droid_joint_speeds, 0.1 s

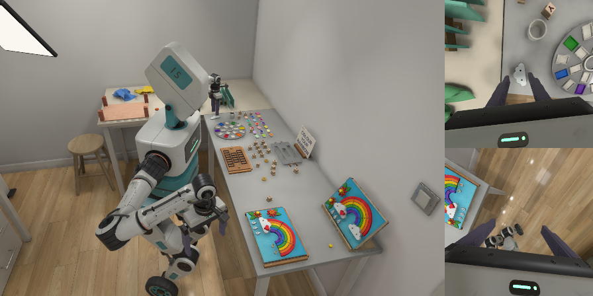R joints 140 83 -111 112 107 -115 72, 330 -420 232, 0 0 -100, -64 -77 0, 128. L joints 84 122 -94 63 -82 83 -19, 33 784 47, 1 0 -100, 66 -75 0, 52. Torso joints 299. Base. Camera 516 -984 1064, -19 78 -59, 97 25 2

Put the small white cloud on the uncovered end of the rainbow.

[0.00, 0.00, 0.00, 0.00, 0.00, 0.00, 0.00, 0.00, 0.00, -0.02, -0.05, 0.00, 0.00, -0.01, 0.02, 0.59, 0.000, 0.000, 0.000, 0.00]
